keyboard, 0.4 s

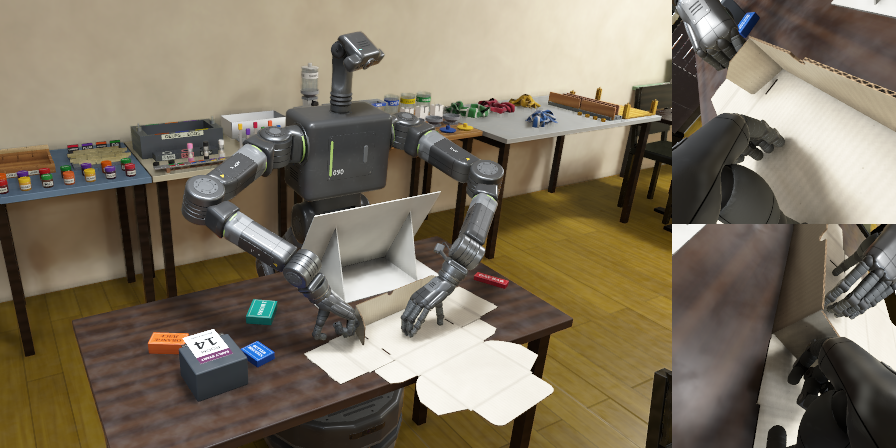R 19 869 1272, -6 98 -18, 93 12 35, 27, tips 16 17 107, 17 76 107, 6 44 75, -10 40 66, -21 39 60. L 250 869 1349, 2 100 -6, 93 0 37, 89, tips 19 4 125, 20 -99 125, 3 -101 124, -12 -99 122, -28 -99 105. Base. Camera 885, 1 40 92, 100 -3 0

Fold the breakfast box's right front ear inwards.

R> d39 r1 w43 i10 q7 j4 L> x2
